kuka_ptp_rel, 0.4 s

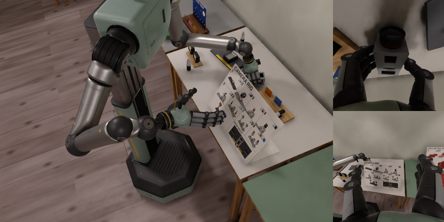R joints -20 43 46 139 -65 21 157, 418 -240 1309, 55 80 -23, 82 -57 -1, 126, tips 0 -75 145, 23 74 147, 0 74 147, -23 74 147. L joints -4 10 16 88 -22 -65 -62, 501 405 828, 33 11 -94, -32 95 0, 55, tips 0 40 145, 23 -33 147, 0 -33 147, -23 -33 147. Torso joints 925. Base. Camera 620 -818 2082, -33 52 -79, 91 40 -11

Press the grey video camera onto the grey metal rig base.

R: PTP_REL {A1 -0.05, A2 -0.04, A3 0.08, A4 0.01, A5 -0.03, A6 0.05, A7 -0.03}
L: PTP_REL {A1 -0.04, A2 -0.20, A3 0.48, A4 0.67, A5 -0.54, A6 -0.59, A7 0.08}
L: GRIP(34.8)
L: SET_thumb({thumb_x 0.0, thumb_y -33.8, thumb_z -11.8})
L: SET_index({index_x 0.0, index_y 19.0, index_z -5.0})
L: SET_middle({middle_x 0.0, middle_y 19.2, middle_z -5.0})
L: SET_ring({ring_x 0.0, ring_y 19.3, ring_z -5.0})
